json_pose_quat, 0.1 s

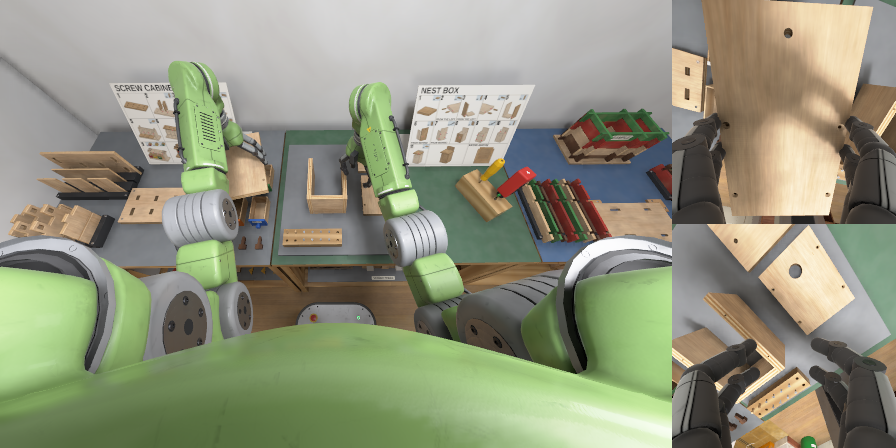R 545 -74 195, 0 0 -100, -63 -78 0, 60, tips 19 -38 147, 18 38 146, -18 38 146, -18 -38 146. L 571 304 223, 0 0 -100, 27 -96 0, 126, tips 19 75 146, 18 -74 146, -18 -75 145, -18 75 146. Base. Head 0 65. Camera 96 1 786, 42 0 -91, 0 -100 0
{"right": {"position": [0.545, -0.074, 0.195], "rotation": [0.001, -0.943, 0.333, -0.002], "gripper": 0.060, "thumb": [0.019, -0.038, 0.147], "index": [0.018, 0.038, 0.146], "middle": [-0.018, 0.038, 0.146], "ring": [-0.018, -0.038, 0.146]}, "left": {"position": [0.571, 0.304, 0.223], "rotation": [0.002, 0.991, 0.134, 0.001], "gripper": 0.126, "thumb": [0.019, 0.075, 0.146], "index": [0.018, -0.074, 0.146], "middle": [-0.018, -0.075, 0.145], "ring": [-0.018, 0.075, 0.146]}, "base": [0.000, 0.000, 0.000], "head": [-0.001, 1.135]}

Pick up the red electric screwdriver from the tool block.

{"right": {"position": [0.543, -0.126, 0.204], "rotation": [-0.005, -0.905, 0.426, 0.001]}, "left": {"position": [0.572, 0.295, 0.224], "rotation": [0.002, 0.992, 0.130, 0.000], "gripper": 0.118, "thumb": [0.018, 0.027, 0.150], "index": [0.019, 0.001, 0.143], "middle": [-0.017, 0.001, 0.142], "ring": [-0.017, 0.002, 0.143]}}
